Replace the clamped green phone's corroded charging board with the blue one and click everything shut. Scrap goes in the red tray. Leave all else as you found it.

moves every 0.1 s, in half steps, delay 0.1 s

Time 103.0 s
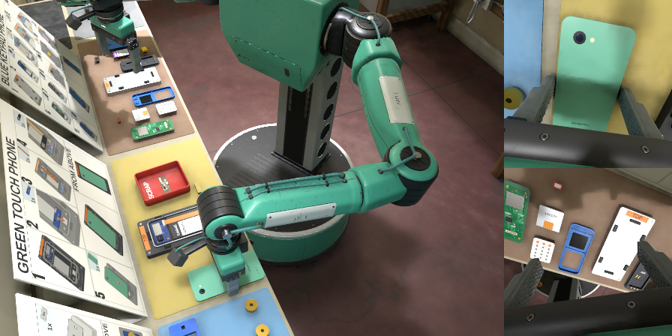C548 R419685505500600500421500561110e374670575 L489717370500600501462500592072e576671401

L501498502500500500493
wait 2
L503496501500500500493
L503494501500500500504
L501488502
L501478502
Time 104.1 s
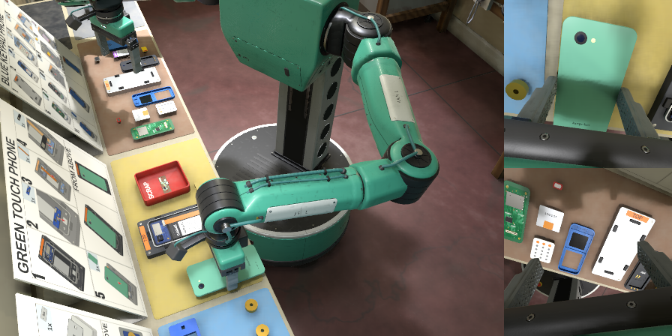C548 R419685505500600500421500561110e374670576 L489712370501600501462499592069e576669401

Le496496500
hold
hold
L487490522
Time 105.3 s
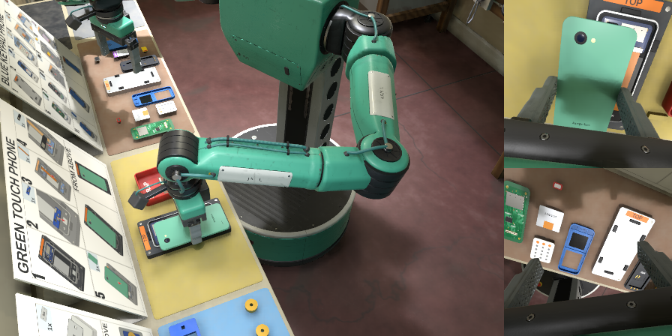C548 R419685505500600500421500561110e374670576 L469707394501600500462500592069e560667401

L490526514
L503516501
L504504500501502502500
hold
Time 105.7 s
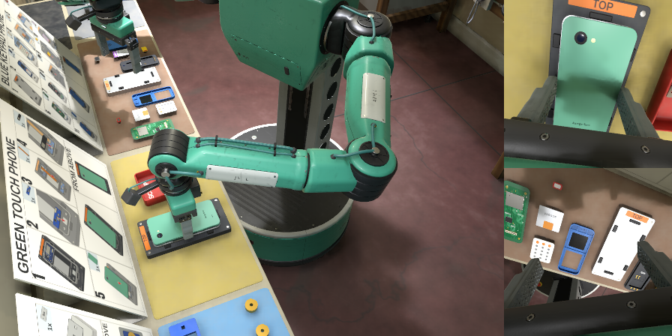C548 R419685505500600500421500561110e374670576 L466712398501600501462500592069e557670402

L501498502500500500500
L501498502500500500514
L501498502500500500508
hold
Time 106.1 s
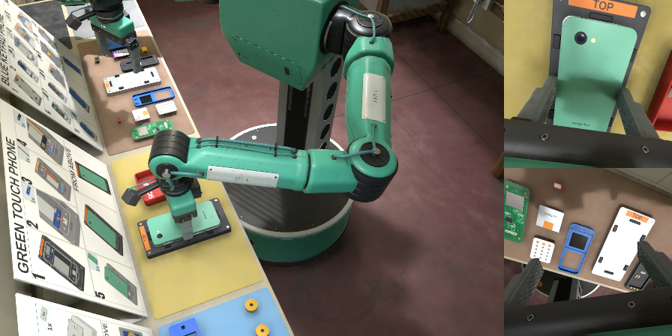C548 R419685505500600500421500561110e374670576 L465712398500600501462499593071e557670402

L503498501
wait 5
L502498499
hold
hold
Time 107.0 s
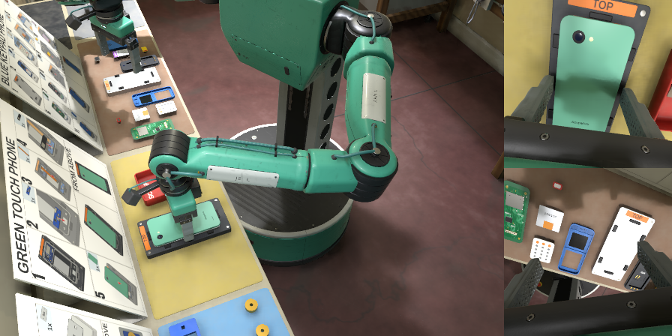C548 R419685505500600500421500561110e374670576 L466712398500600501462499593077e557670402

L503498501
hold
L503496501
L503488501
L503480501
L503484501
L503492501
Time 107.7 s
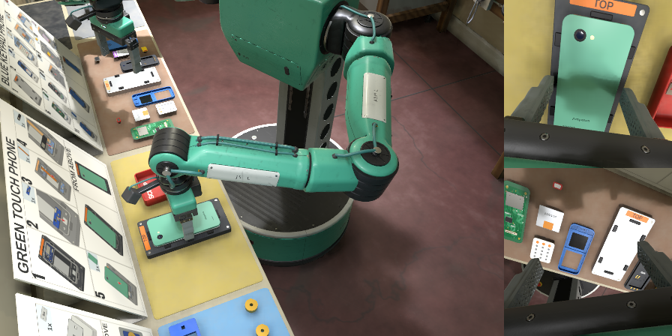C548 R419685505500600500421500561110e374670576 L466710398500600501462499593077e557669402

hold
L503498501500500500463
hold
hold
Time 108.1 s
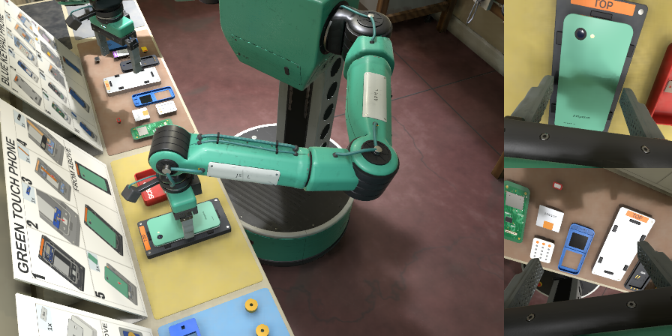C548 R419685505500600500421500561110e374670576 L466709398500600501462499593069e557669402

hold
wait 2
L500502500
L500510500
L503514501
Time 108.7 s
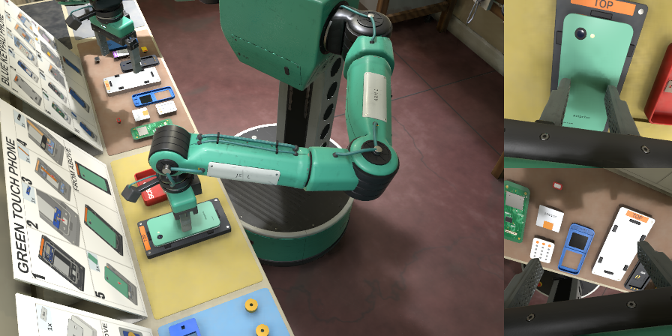C548 R419685505500600500421500561110e374670576 L466710398500600501462499593040e557669402

L503512501
L503508501
hold
hold
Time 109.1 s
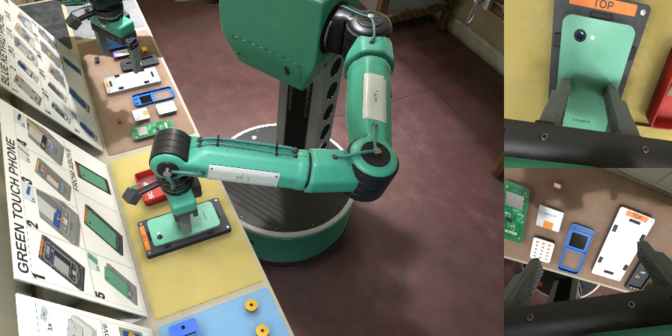C548 R419685505500600500421500561110e374670576 L466712398500600501462500593040e557670402

L503488501500500500539
L503472501
L503472501
L503486501
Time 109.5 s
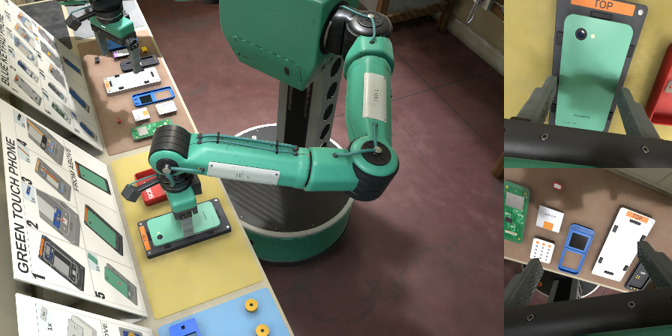C548 R419685505500600500421500561110e374670576 L466708398500600500462500593079e557669402

hold
hold
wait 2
L515476507
L528450511e519474495
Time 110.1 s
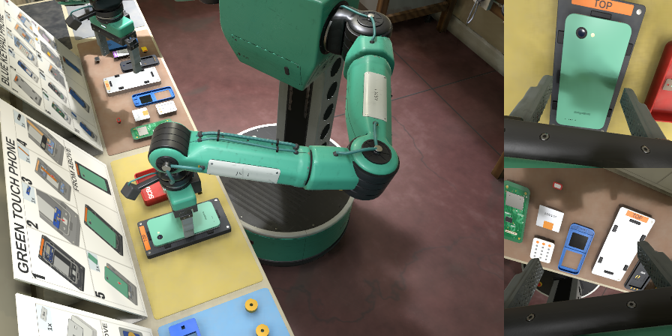C548 R419685505500600500421500561110e374670576 L466708398500600501462500593079e557668402

L540428517500500500500e528460496
L547420519e535442498
L542428516e530444500
L532444512e524454502
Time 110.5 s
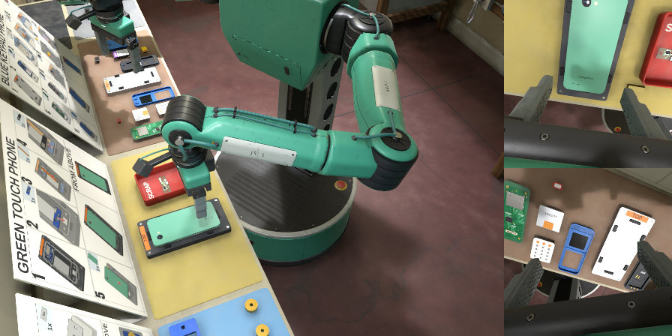C548 R419685505500600500421500561110e374669576 L474693402500600500462500593079e563660401

L518470508e513474501
L508488504
hold
hold
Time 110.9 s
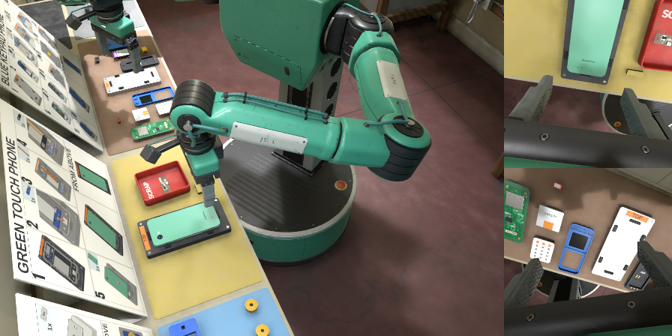C548 R419685505500600500421500561110e374670576 L477688403500600501462499593079e567653401

hold
hold
hold
hold
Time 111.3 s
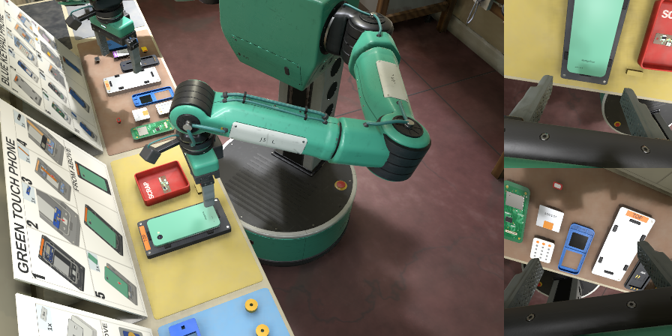C548 R419685505500600500421500561110e374670576 L477688403500600501462499593079e567653401

hold
hold
hold
hold
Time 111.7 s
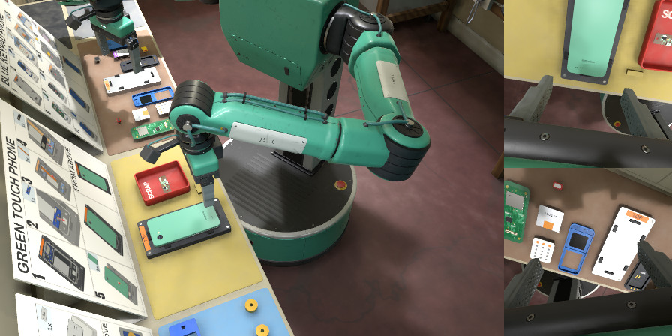C548 R419685505500600500421500561110e374670576 L477688403500600501462499593079e567653401

done
